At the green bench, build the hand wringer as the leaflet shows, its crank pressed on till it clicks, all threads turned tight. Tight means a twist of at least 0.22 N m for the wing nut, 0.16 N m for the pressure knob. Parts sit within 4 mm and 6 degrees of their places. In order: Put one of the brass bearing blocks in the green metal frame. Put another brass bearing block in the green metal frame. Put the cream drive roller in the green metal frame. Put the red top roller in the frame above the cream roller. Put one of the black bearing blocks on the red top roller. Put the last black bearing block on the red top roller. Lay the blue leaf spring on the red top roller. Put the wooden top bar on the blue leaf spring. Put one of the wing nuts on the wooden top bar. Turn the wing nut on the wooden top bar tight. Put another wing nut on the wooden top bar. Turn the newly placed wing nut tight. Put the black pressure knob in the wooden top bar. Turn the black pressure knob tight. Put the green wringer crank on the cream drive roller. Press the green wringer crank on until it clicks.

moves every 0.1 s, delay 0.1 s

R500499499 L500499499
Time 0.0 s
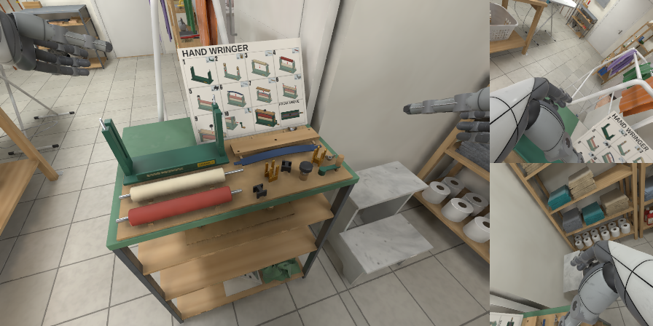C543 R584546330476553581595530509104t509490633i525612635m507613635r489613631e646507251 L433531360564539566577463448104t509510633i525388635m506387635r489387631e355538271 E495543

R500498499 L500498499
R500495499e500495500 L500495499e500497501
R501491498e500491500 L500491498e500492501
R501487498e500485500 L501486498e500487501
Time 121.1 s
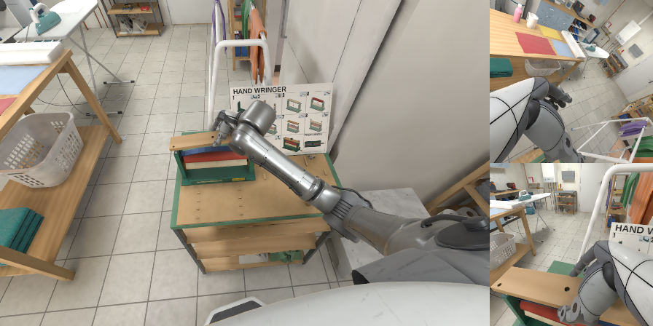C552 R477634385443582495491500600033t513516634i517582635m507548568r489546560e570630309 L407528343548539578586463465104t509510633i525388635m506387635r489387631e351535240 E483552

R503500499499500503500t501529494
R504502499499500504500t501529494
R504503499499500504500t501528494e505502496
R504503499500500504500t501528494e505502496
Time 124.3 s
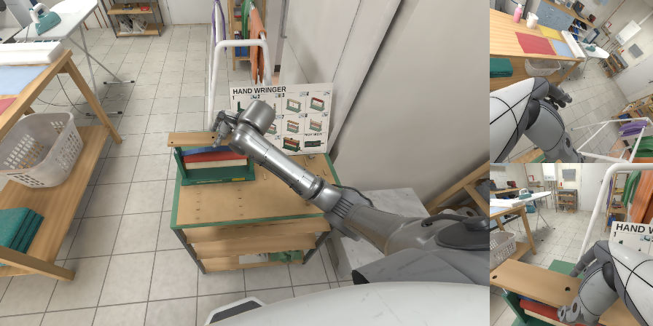C552 R477634386444583494490500599033t513516634i516582635m507548568r489546560e571629311 L407528344548539578586463465104t509510633i525388635m506387635r489387631e351535240 E483552

Rt502527495
Rt502527495
Rt502527495
Rt502527495
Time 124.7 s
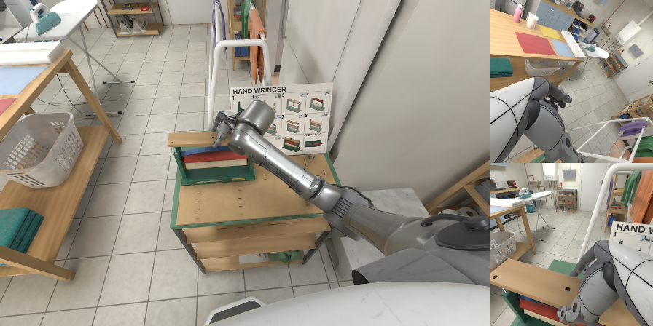C552 R477634386444583494490500599033t513516634i516582635m507548568r489546560e571629311 L407528344548539578586463465104t509510633i525388635m506387635r489387631e351535240 E483552

R500498499t502528494
Rt502528494
Rt502528494
R500499499t502528494
Rt502528494i503473493
Rt502528494
R500499499500500499500t501528494
Rt502527495i504474494
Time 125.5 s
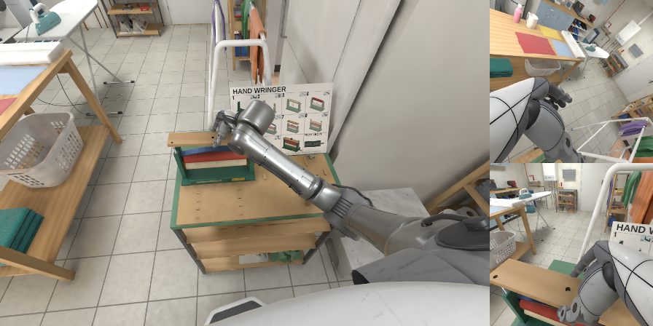C552 R477634386444583494490500599033t513516634i516582635m507548568r489546560e570629311 L407528344548539578586463465104t509510633i525388635m506387635r489387631e351535240 E483552

R499500498501499498500t502527495
R499502498t501527495
R499503498t501528494
R499504498500500499500t501528494
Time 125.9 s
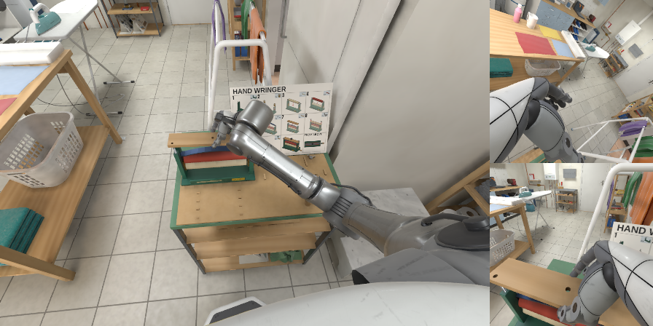C552 R476635386446584495490500599033t513516634i516582635m507548568r489546560e570629311 L407528343548539578586463465104t509510633i525388635m506387635r489387631e351535240 E483552

R499504498t501528494
R499503499t501529494i503473493
R499502499t501529494
Rt501529494
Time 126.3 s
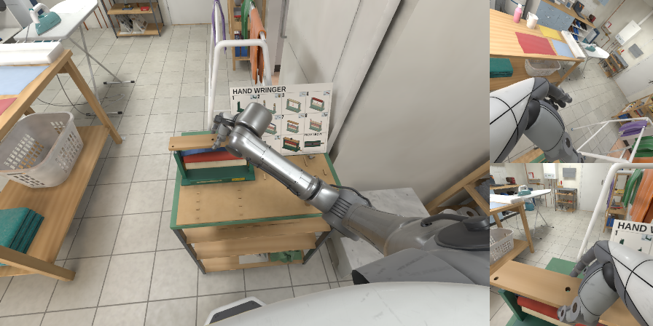C552 R476637386447584495490500599033t513516634i516582635m507548568r489546560e570629310 L407528344548539578586463465104t509510633i525388635m506387635r489387631e351535240 E483552

Rt501528494
Rt501528494
Rt501528494
R500498498t501528494
R500497498t501527495i504474494
R500494498t501527495
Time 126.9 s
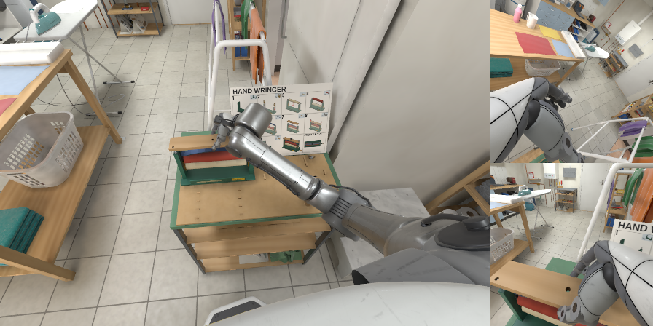C552 R476637385447584495490500599033t513516634i516582635m507548568r489546560e570629310 L407528343548539578586463465104t509510633i525388635m506387635r489387631e351535240 E483552

R499491499t501528494
R499491499t500528494
R499492498t501528494i503473493
R499495498t500529494
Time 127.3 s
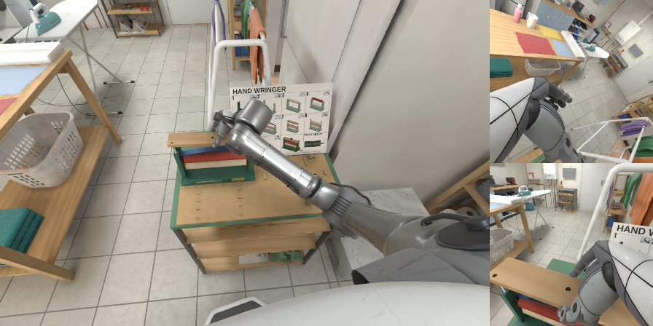C552 R476634385447584495490500599033t513516634i516582635m507548568r489546560e569628312 L407528343548539578586463465104t509510633i525388635m506387635r489387631e350535240 E483552

Rt501529494
Rt501529494
Rt500527494
Rt500527494
Rt500527495i504474494
Rt500528494
R500500498501500499500t500528494
R500501498501500498500t500527494
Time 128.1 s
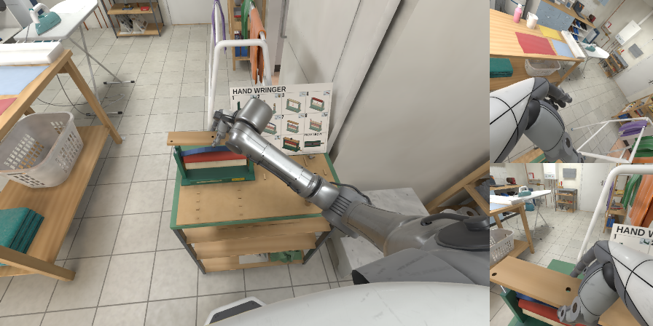C552 R476633386447585495490500599033t513516634i516582635m507548568r489546560e569628312 L407528343548539578586463465104t509510633i525388635m506387635r489387631e350535240 E483552

R500502498501500497500t500528494
R500503498500500497500t500528494
R500503498500500497500t500528494
Rt500528494
